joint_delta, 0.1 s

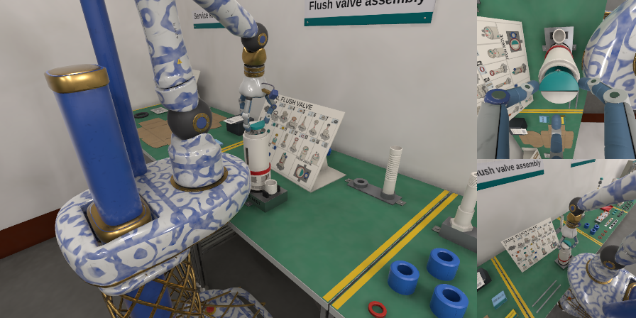R joints -2 -13 1 141 11 50 -151, 305 48 283, 4 14 -99, -84 53 4, 74, tips 0 -39 147, 41 23 148, -42 24 147. Torso joints 586. Base. Camera -251 -637 593, 51 73 -45, 79 -61 -8

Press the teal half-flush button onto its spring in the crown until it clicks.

R500492500491497517504509t500492500i502501499m498502500 B500500500
